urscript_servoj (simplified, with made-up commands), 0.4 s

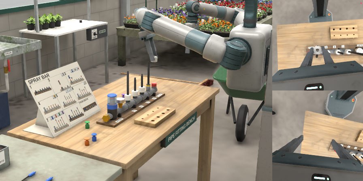R joints 105 68 -87 121 -76 102 -126, 473 -381 269, 0 0 -100, 0 100 0, 128. L joints 107 -2 -103 61 127 -95 63, 598 -92 263, -30 -1 -95, -3 100 0, 37. Torso joints 685. Base. Camera -354 2110 842, 41 -86 -31, -90 -44 0
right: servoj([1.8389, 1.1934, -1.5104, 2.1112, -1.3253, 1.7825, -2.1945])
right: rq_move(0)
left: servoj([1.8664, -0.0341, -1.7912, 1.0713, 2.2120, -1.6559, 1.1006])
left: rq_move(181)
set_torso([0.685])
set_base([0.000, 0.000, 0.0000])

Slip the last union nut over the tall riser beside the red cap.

right: servoj([1.8373, 1.1932, -1.5110, 2.1123, -1.3263, 1.7803, -2.1936])
left: servoj([1.8636, -0.0507, -1.8201, 0.9400, 2.2490, -1.6031, 1.3350])
left: rq_move(201)
set_base([0.000, 0.000, 0.0005])
